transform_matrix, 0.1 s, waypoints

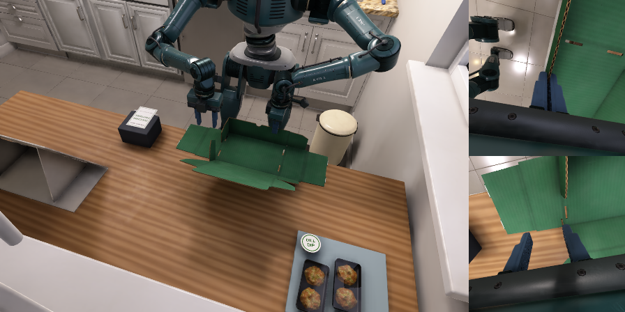R 474 -85 931, 3 3 -100, -3 100 2, 47. L 369 150 872, 2 0 -100, 100 -2 2, 2. Base. Camera 1184 208 1621, -64 -17 -75, -29 96 3
right matrix: -0.999 -0.029 0.027 0.474 -0.028 0.999 0.025 -0.085 -0.027 0.024 -0.999 0.931; gripper: 0.047
left matrix: 0.017 1.000 0.017 0.369 1.000 -0.017 0.001 0.150 0.001 0.017 -1.000 0.872; gripper: 0.002
base: 0.000 0.000 0.000

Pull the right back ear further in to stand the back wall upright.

right matrix: -0.999 -0.042 -0.028 0.517 -0.043 0.998 0.050 -0.054 0.025 0.051 -0.998 0.939; gripper: 0.045
left matrix: 0.029 1.000 0.005 0.365 1.000 -0.029 0.002 0.142 0.003 0.005 -1.000 0.869; gripper: 0.000
